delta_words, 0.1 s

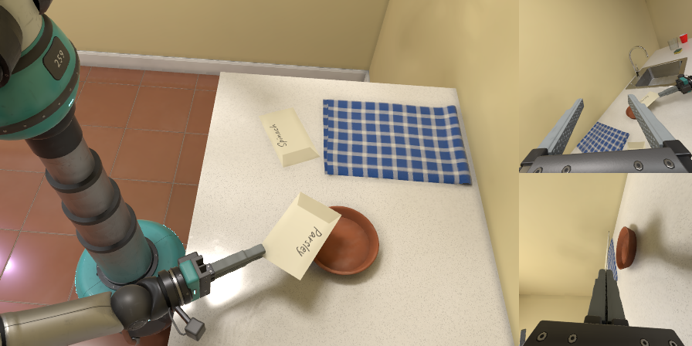R 7 729 327, 88 9 46, -8 100 -5, 1. L -43 435 735, 65 7 -76, -72 40 -57, 80. Camera 829, 1 83 56, 100 -1 0

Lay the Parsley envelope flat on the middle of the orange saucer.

R right 44 down 2 away 4 tipnear 1 ccw 2 tipleft 1 close 1 L tipaway 0
